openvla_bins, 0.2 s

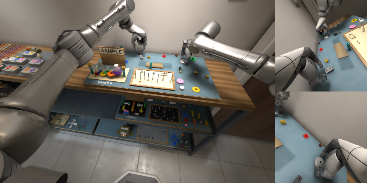R 294 -200 725, 0 68 73, -1 -73 68, 24, tips 14 22 134, 16 79 135, 7 47 81, -11 43 71. L 11 -277 733, 0 68 73, -98 13 -12, 14, tips 15 -29 134, 17 -72 135, 7 -47 80, -11 -43 71. Base. Camera 1296, 0 -68 -74

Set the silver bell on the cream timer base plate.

125 120 117 128 127 127 17 129 136 127 129 120 127 129 128 125 128 128 126 128 128 128 128 128 128 35 128 128 128 128 128 128 128 128 128 128 128 128 128 128 128
